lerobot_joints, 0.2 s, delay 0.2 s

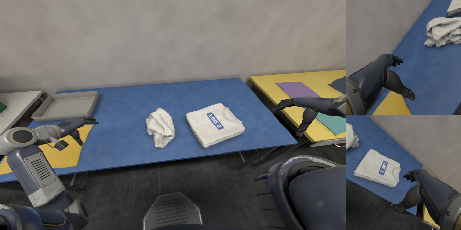R joints 98 61 -37 107 76 -108 -12, 313 -484 362, 0 0 -100, 100 0 0, 96, tips 15 -12 123, 21 106 124, 4 106 125, -13 107 122, -28 104 102. L joints 64 28 -29 103 51 -92 -42, 465 362 218, 19 -2 -98, -89 42 -18, 96, tips 15 12 123, 21 -106 124, 4 -106 125, -13 -107 122, -28 -104 102. Torso joints 659. Base. Head -8 50. Camera 108 -11 716, 63 -9 -77, -14 -99 0
{"right_j1.pos": 97.7, "right_j2.pos": 61.3, "right_j3.pos": -36.8, "right_j4.pos": 106.9, "right_j5.pos": 75.9, "right_j6.pos": -108.5, "right_j7.pos": -11.5, "right_grip.pos": 100, "right_thumb_x.pos": 14.9, "right_thumb_y.pos": -12.0, "right_thumb_z.pos": 123.1, "right_index_x.pos": 21.1, "right_index_y.pos": 105.6, "right_index_z.pos": 124.2, "right_middle_x.pos": 3.9, "right_middle_y.pos": 106.3, "right_middle_z.pos": 125.3, "right_ring_x.pos": -12.5, "right_ring_y.pos": 106.7, "right_ring_z.pos": 121.6, "right_little_x.pos": -28.1, "right_little_y.pos": 104.4, "right_little_z.pos": 102.2, "left_j1.pos": 63.9, "left_j2.pos": 28.2, "left_j3.pos": -28.8, "left_j4.pos": 103.1, "left_j5.pos": 50.8, "left_j6.pos": -91.6, "left_j7.pos": -42.1, "left_grip.pos": 100, "left_thumb_x.pos": 15.1, "left_thumb_y.pos": 12.1, "left_thumb_z.pos": 123.1, "left_index_x.pos": 21.1, "left_index_y.pos": -105.7, "left_index_z.pos": 124.2, "left_middle_x.pos": 4.0, "left_middle_y.pos": -106.2, "left_middle_z.pos": 125.3, "left_ring_x.pos": -12.5, "left_ring_y.pos": -106.9, "left_ring_z.pos": 121.6, "left_little_x.pos": -28.1, "left_little_y.pos": -104.4, "left_little_z.pos": 102.2, "t1.pos": 659.2, "forward.pos": 0.0, "left.pos": 0.0, "turn_left.pos": 0.0, "pan.pos": -8.0, "tilt.pos": 50.1}

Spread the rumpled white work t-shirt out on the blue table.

{"right_j1.pos": 97.7, "right_j2.pos": 61.3, "right_j3.pos": -36.8, "right_j4.pos": 106.8, "right_j5.pos": 75.9, "right_j6.pos": -108.5, "right_j7.pos": -11.5, "right_grip.pos": 100, "right_thumb_x.pos": 14.9, "right_thumb_y.pos": -12.0, "right_thumb_z.pos": 123.1, "right_index_x.pos": 21.1, "right_index_y.pos": 105.6, "right_index_z.pos": 124.3, "right_middle_x.pos": 3.9, "right_middle_y.pos": 106.3, "right_middle_z.pos": 125.3, "right_ring_x.pos": -12.6, "right_ring_y.pos": 106.7, "right_ring_z.pos": 121.6, "right_little_x.pos": -28.2, "right_little_y.pos": 104.3, "right_little_z.pos": 102.2, "left_j1.pos": 67.9, "left_j2.pos": 27.2, "left_j3.pos": -33.1, "left_j4.pos": 101.6, "left_j5.pos": 53.3, "left_j6.pos": -90.6, "left_j7.pos": -41.8, "left_grip.pos": 100, "left_thumb_x.pos": 15.1, "left_thumb_y.pos": 12.1, "left_thumb_z.pos": 123.1, "left_index_x.pos": 21.1, "left_index_y.pos": -105.7, "left_index_z.pos": 124.2, "left_middle_x.pos": 4.0, "left_middle_y.pos": -106.2, "left_middle_z.pos": 125.3, "left_ring_x.pos": -12.5, "left_ring_y.pos": -106.9, "left_ring_z.pos": 121.6, "left_little_x.pos": -28.1, "left_little_y.pos": -104.4, "left_little_z.pos": 102.2, "t1.pos": 659.0, "forward.pos": 0.0, "left.pos": 0.1, "turn_left.pos": 0.0, "pan.pos": -8.1, "tilt.pos": 50.1}
